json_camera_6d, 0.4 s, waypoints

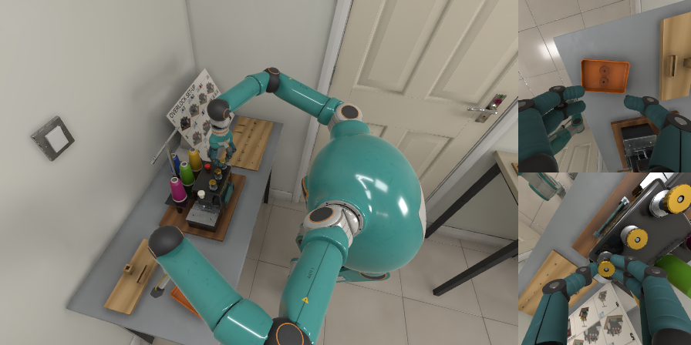R -141 -48 1015, -4 66 75, -85 37 -37, 15, tips 0 -16 145, 12 16 146, -12 16 147. L -205 303 720, -5 66 75, -87 -40 30, 50, tips 0 34 131, 12 -33 132, -12 -33 132. Base. Camera 918, 4 -66 -75
{"right": {"position": [-0.141, -0.048, 1.015], "rotation": [0.522, 0.656, -0.546, -0.852, 0.371, -0.368], "gripper": 0.015, "thumb": [0.000, -0.016, 0.145], "index": [0.012, 0.016, 0.146], "middle": [-0.012, 0.016, 0.147]}, "left": {"position": [-0.205, 0.303, 0.720], "rotation": [-0.499, 0.632, -0.594, -0.866, -0.399, 0.302], "gripper": 0.050, "thumb": [0.000, 0.034, 0.131], "index": [0.012, -0.033, 0.132], "middle": [-0.012, -0.033, 0.132]}, "base": [0.000, 0.000, 0.000]}

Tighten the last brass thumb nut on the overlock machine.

{"right": {"position": [-0.141, -0.047, 1.014], "rotation": [-0.339, 0.698, -0.631, -0.940, -0.281, 0.194], "gripper": 0.000, "thumb": [0.000, 0.000, 0.138], "index": [0.012, 0.005, 0.142], "middle": [-0.012, 0.003, 0.141]}, "left": {"position": [-0.205, 0.303, 0.720], "rotation": [-0.498, 0.631, -0.594, -0.866, -0.399, 0.302], "gripper": 0.049, "thumb": [0.000, 0.034, 0.131], "index": [0.012, -0.033, 0.131], "middle": [-0.012, -0.032, 0.131]}, "base": [0.000, 0.000, 0.000]}
